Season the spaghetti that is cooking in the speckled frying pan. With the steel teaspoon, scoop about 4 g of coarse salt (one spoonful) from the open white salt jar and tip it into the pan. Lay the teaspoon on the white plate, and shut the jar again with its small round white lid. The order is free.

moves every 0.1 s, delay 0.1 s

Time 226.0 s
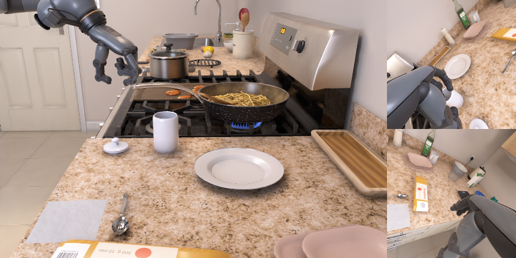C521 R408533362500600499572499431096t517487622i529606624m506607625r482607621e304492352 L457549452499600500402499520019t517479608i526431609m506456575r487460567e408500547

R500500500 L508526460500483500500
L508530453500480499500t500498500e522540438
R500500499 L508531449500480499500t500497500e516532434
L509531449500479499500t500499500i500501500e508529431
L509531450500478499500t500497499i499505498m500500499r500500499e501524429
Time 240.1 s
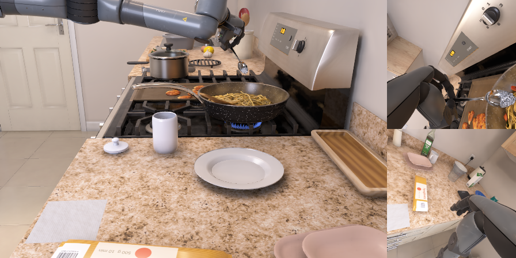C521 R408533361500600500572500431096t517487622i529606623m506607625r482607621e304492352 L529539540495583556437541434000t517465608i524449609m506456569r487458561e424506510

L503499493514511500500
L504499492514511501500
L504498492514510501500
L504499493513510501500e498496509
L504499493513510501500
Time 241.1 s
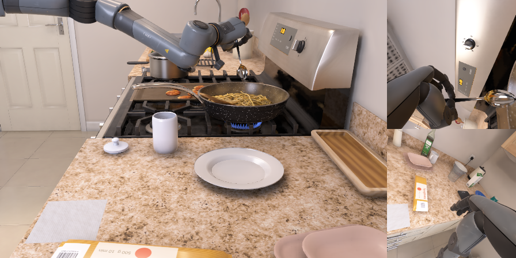C521 R408533361500600499572500431096t517487622i529606623m506607625r482607621e304492352 L534535534520547586421559487000t517465608i524449609m506456569r487458561e422505521

hold
hold
hold
L491501490498503501500
L481502478496506503500
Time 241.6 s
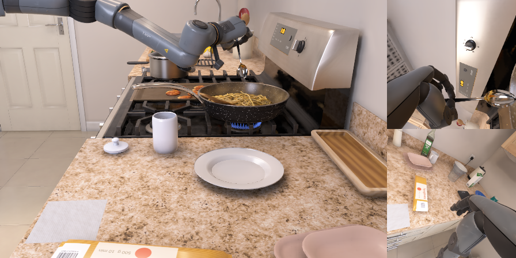C521 R408533361500600499572500431096t517487622i529606623m506607625r482607621e304492352 L534535533521547586420559487000t517465608i524449609m506456569r487458561e421503523

L474501470494507504500
L469502465493509505500
L465504460492510506500
L464504456491511507500e491482515
L465504456492511507500e492482511
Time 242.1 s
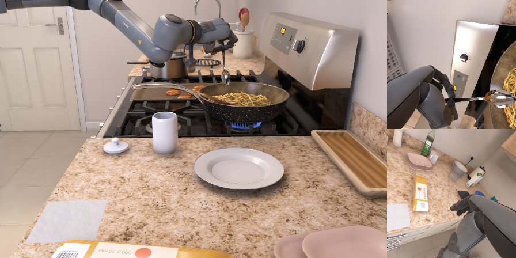C521 R408533361500600500572500431096t517487622i529606623m506607625r482607621e304492352 L520537517529558576415552493000t517465608i524449609m506456569r487458561e417496533

L465504457492510507500
L464504457492510508500
L464504457492511508500
L468506460493510508500
L472507465494508507500
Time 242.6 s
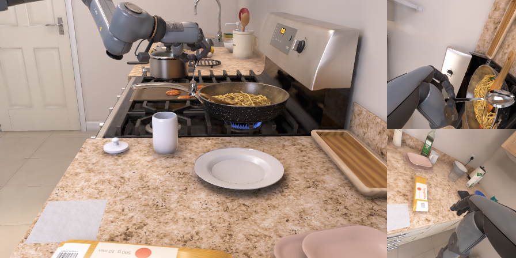C521 R408533361500600499572500431096t517487622i529606623m506607625r482607621e304492352 L499540490535574558408539507000t517465608i524449609m506456569r487458561e413489538

L479509473495507505500
L486510482497505503500
L493507492498502502500
L498502498
hold
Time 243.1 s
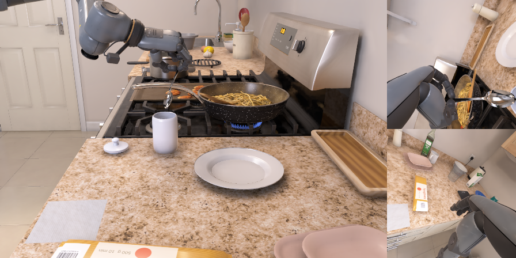C521 R408533361500600499572500431096t517487622i529606623m506607625r482607621e304492352 L491545479535579550407533513000t517465608i524449609m506456569r487458561e413489538

hold
hold
L497508496507493500500
L495517491515488500500
L495522487517491498500
L495524487515496496500e513523471
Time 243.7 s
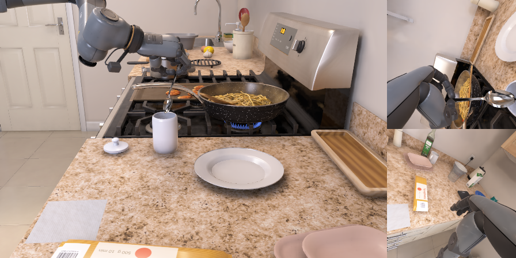C521 R408533362500600499572499431096t517487622i529606623m506607625r482607621e304492352 L489548478530574561405532507000t517465608i524449609m506456569r487458561e418495532

L495527490508500497500e507517481
L495529492e505516485
L495530492500500500500
L496527491
L498516493498500501500
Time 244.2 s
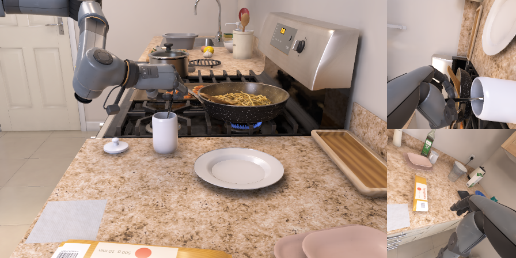C521 R408533361500600499572499431096t517487622i529606623m506607625r482607621e304493352 L487563472530563571407534509000t517465608i524449609m506456569r487458561e422506520

L499505497494500502500
L501497504490500504500
L503492511486500505500
L505491516480500507500
L507492519476501509500
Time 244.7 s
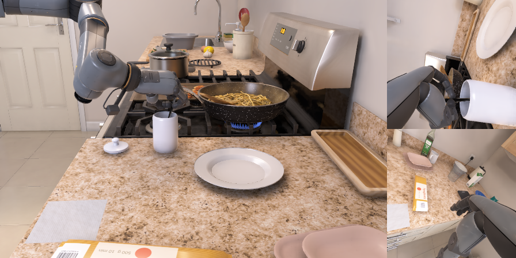C521 R408533361500600500572500431096t517487622i529606623m506607625r482607621e304492352 L487566472526574561405530504000t517465608i524449609m506456569r487458561e421505524

L507494519476501510500
L506496517477500510500
L505499515476500510500
L505500514477500509500
L504500513478500508500
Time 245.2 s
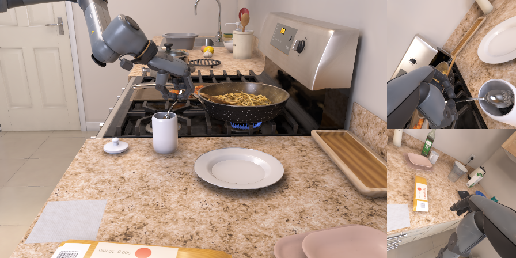C521 R408533361500600500572500431096t517487622i529606623m506607625r482607621e304492352 L490564481509598518401510494000t517465608i524449609m506456569r487458561e410488543

L504498512478500508500
L504496510479500508500
L503494507482500507500
L501496504489500504500
hold
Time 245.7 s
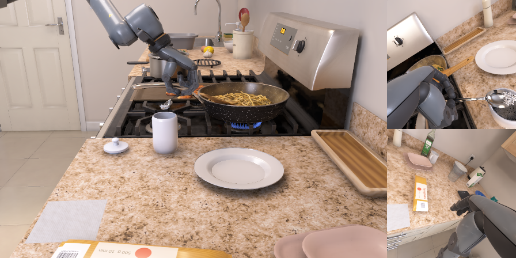C521 R408533361500600499572500431096t517487622i529606623m506607625r482607621e304492352 L492563485496598483400495493000t517465608i524449609m506456569r487458561e404481547

L500500500
hold
hold
L501493502500499500500
L503486506500497501500
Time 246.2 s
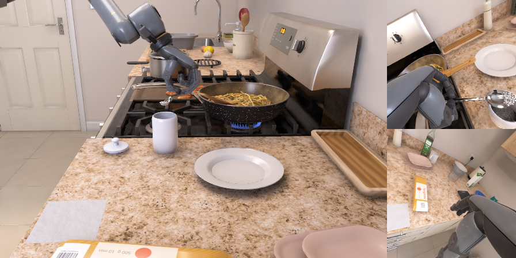C521 R408533361500600499572500431096t517487622i529606623m506607625r482607621e304492352 L492563485495598479400494493000t517465608i524449609m506456569r487458561e404481547

L508483515500493501500
L513485525500488501500
L518488534500484502500
L522492540500482502500
L524495544500480502500
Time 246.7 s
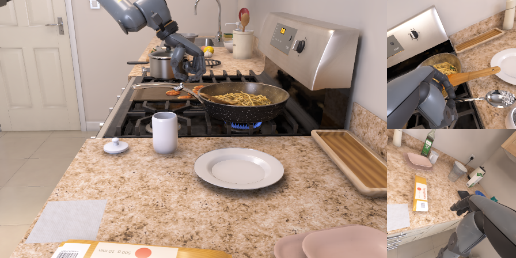C521 R408533361500600500572499431096t517487622i529606623m506607625r482607621e304492352 L498555496497598478403491476000t517465608i524449609m506456569r487458561e402478548

L524496546499479503500
L524495544499480502500
L523495542500481502500
L522495541500481502500
L522495542500480501500
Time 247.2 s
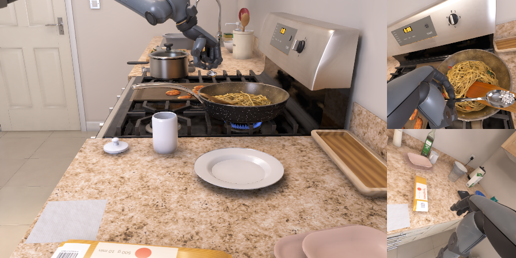C521 R408533361500600499572499431096t517487622i529606623m506607625r482607621e304492352 L511552520501597476420486442000t517465608i524449609m506456569r487458561e406482546

L523494543499480501500e516514485
L523494541499481501500
L519495533500484501500
L513498524500488501500
L507498513500494500500
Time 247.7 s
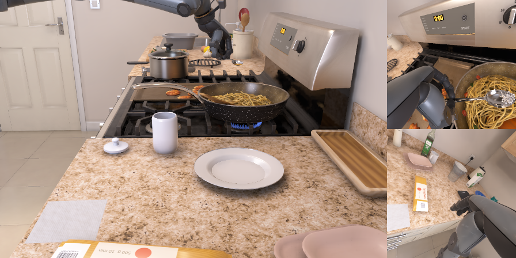C521 R408533361500600499572499431096t517487622i529606623m506607625r482607621e304492352 L523550542506597475446482418000t517465608i524449609m506456569r487458561e414491537

hold
hold
hold
hold
hold
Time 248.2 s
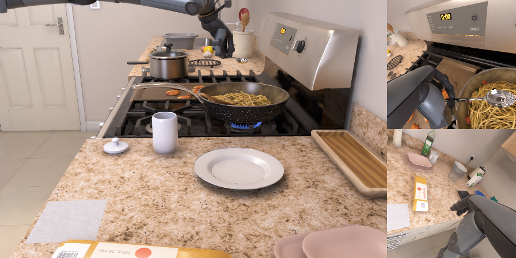C521 R408533361500600499572499431096t517487622i529606623m506607625r482607621e304492352 L525550545507597475450482415000t517465608i524449609m506456569r487458561e416494533

hold
L501496498507501501500
L502492496515502502500
L503490493521503503500
L505488492525504504500
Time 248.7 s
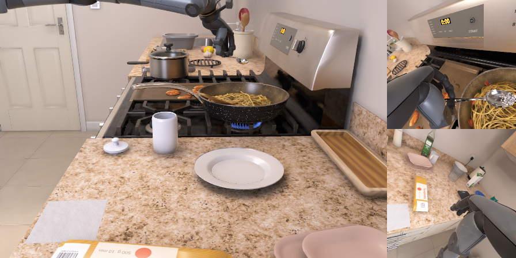C521 R408533362500600499572499431096t517487622i529606623m506607625r482607621e304492352 L525548545505599486449491415000t517465608i524449609m506456569r487458561e418494532

L505489492526504504500
L504490493525504504500
L503490494524504504500
L503491494523504504500
L504492493522506503500
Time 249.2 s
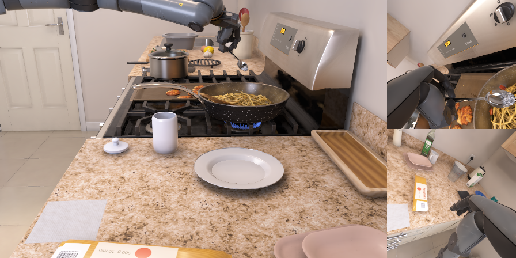C521 R408533361500600499572500431096t517487622i529606623m506607625r482607621e304492352 L527542543498595533442525423000t517465608i524449609m506456569r487458561e422498520

L505494492521508502500
L504497492517509501500
L504499492514510501500
L504498494514510501500
L504498493514511500500
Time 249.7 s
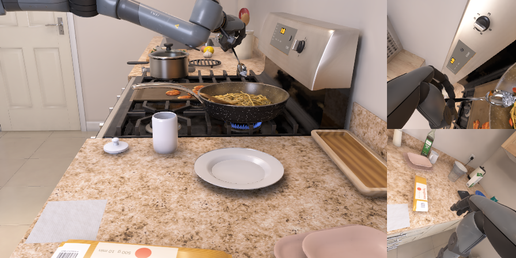C521 R408533361500600499572500431096t517487622i529606623m506607625r482607621e304492352 L530538539502577564430547446000t517465608i524449609m506456569r487458561e423501517

L504499492514511500500e498497508
L504499492513510501500e499495504
L504498493513510501500e500498505
L504498494513510501500
L503499495510508501500
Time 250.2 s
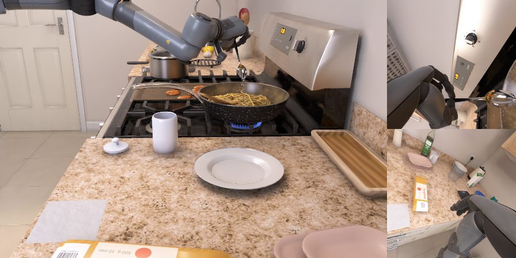C521 R408533361500600499572500431096t517487622i529606623m506607625r482607621e304492352 L533537536516557580422557475000t517465608i524449609m506456569r487458561e422500521

L502498497506505500500
L500497499503503500500
L500497500
L500498500
hold
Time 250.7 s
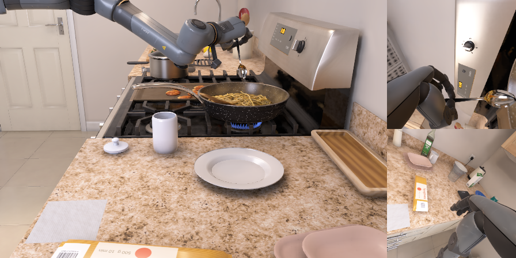C521 R408533361500600499572500431096t517487622i529606623m506607625r482607621e304492352 L534535535523548585420558489000t517465608i524449609m506456569r487458561e421499523

hold
hold
L498504488496499500500
L497508475491499501500
L496508463488500503500
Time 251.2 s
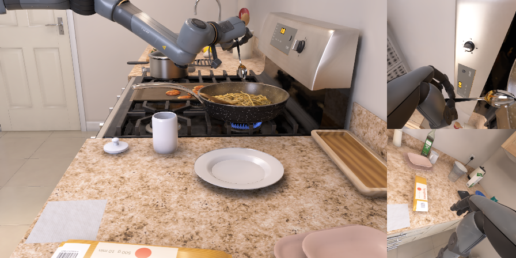C521 R408533361500600499572499431096t517487622i529606623m506607625r482607621e304492352 L534536533523550583420558487000t517465608i524449609m506456569r487458561e422500522

L495507456485500503500
L494505449482500502500
L493501445480500502500
L493500443480500503500e505494482
L493499443480500502500
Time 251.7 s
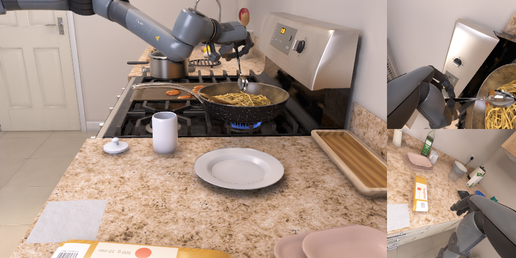C521 R408533361500600499572500431096t517487622i529606623m506607625r482607621e304492352 L531541503520577561417546469000t517465608i524449609m506456569r487458561e424499513

L494498445480500501500
L494499447481500501500
L493499447480499500500
L493499445479500499500
L494502448481500499500e501499482
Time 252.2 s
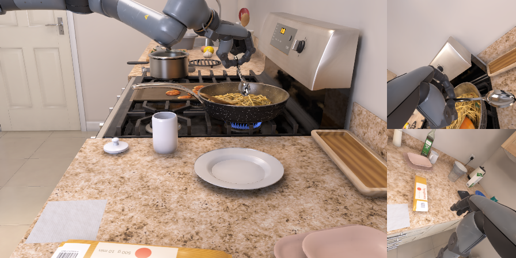C521 R408533361500600499572500431096t517487622i529606623m506607625r482607621e304492352 L527541475518593532416532455000t517465608i524449609m506456569r487458561e425499505

L494508454483500499500
L495519461486500499500
L496533468488500499500
L497545475491500499500
L498553481493500499500
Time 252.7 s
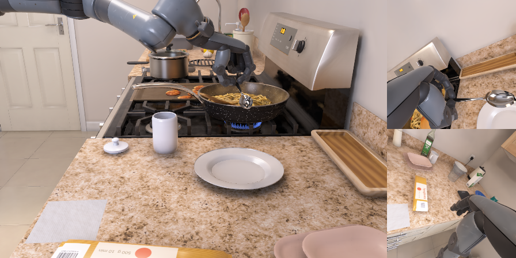C521 R408533361500600499572499431096t517487622i529606623m506607625r482607621e304492352 L525550449520598503417518447000t517465608i524449609m506456569r487458561e425503496

L498552485494500499500
L498546488495500499500
L498537491496500499500
L499528494
L499515497
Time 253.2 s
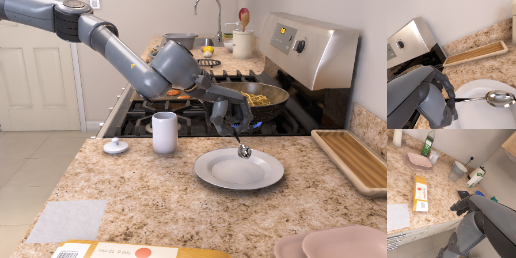C521 R408533361500600499572500431096t517487622i529606623m506607625r482607621e304492352 L524576441521597492418514445000t517465608i524449609m506456569r487458561e422516488

hold
L500499501
hold
hold
hold
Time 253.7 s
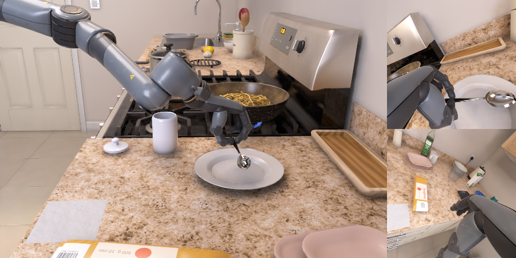C521 R408533361500600499572499431096t517487622i529606623m506607625r482607621e304492352 L523580440522597492418514445000t517465608i524449609m506456569r487458561e421518486

L499508502e499500502
L498516503e498504501
L498517503e497506499
L499516502
L499513500
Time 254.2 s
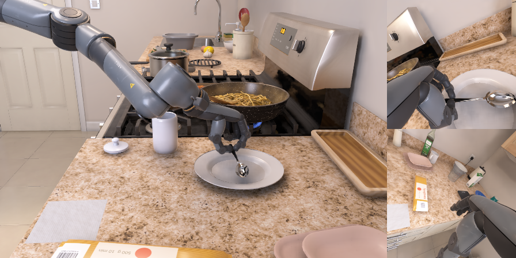C521 R408533361500600499572499431096t517487622i529606623m506607625r482607621e304492352 L523587442522597492418514445000t517465608i524449609m506456569r487458561e421520485

L499509499
L500504500
hold
L500500500
hold
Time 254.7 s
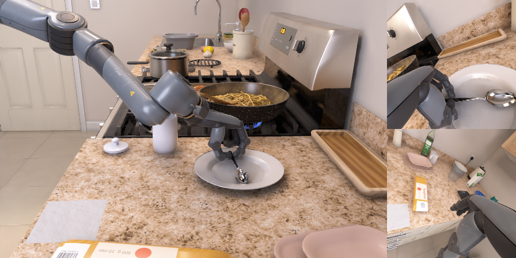C521 R408533361500600499572499431096t517487622i529606623m506607625r482607621e304492352 L523590442522597492418514445000t517465608i524449609m506456569r487458561e420522483

Lt502496498i500502499
Lt501499499i500501499
Lt500501500i500499500
Lt500502500
Lt500502500i500498500
Lt500503500i500497500
Lt500506500i501492500m500500501r500500501
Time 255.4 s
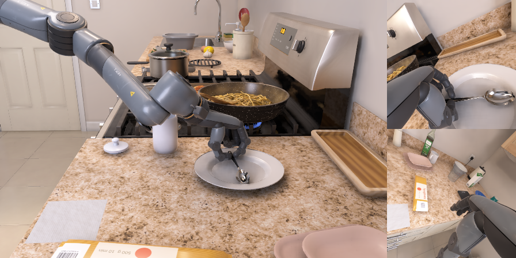C521 R408533361500600499572500431096t517487622i529606623m506607625r482607621e304492352 L523590442522597492418514445000t517466608i524448609m506456569r487458561e420522483

Lt500510500i501487500m500500503r500501503
Lt500509501i501488500m500500504r500501504
Lm500500504r500501504
Lt500501500
Lt501498499
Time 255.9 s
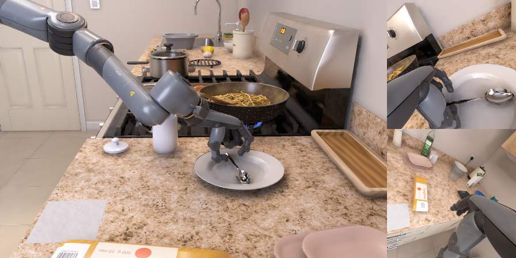C521 R408533361500600499572500431096t517487622i529606623m506607625r482607621e304492352 L523590441522597492418514445016t517477609i526433609m506456574r487460566e420522483

Lm500500501r500500501
hold
Lt500499500
hold
L500499500
L500496500
L500492500
L499482501
